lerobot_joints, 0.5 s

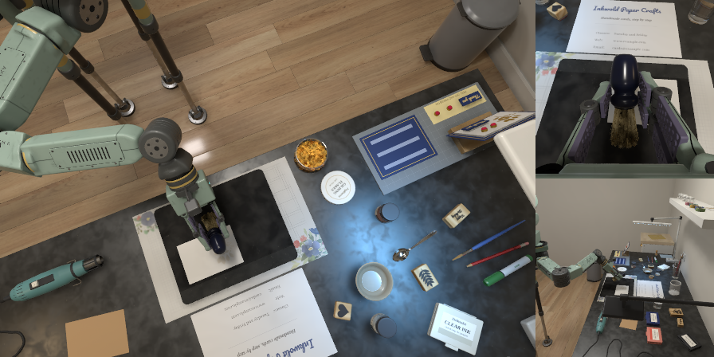R joints 62 90 -87 124 -133 78 74, 805 -32 117, 73 -11 -68, -16 -99 0, 33. Torso joints 598. Base. Camera 926 38 886, -20 13 -97, 57 82 -1
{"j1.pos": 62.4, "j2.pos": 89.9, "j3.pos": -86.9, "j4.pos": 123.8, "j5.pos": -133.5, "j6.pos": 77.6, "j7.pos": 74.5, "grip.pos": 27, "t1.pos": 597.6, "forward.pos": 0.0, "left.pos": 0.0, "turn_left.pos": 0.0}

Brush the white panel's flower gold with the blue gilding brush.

{"j1.pos": 44.9, "j2.pos": 90.5, "j3.pos": -90.4, "j4.pos": 126.5, "j5.pos": -147.9, "j6.pos": 90.0, "j7.pos": 90.6, "grip.pos": 18, "t1.pos": 594.9, "forward.pos": 0.0, "left.pos": 0.0, "turn_left.pos": 0.0}
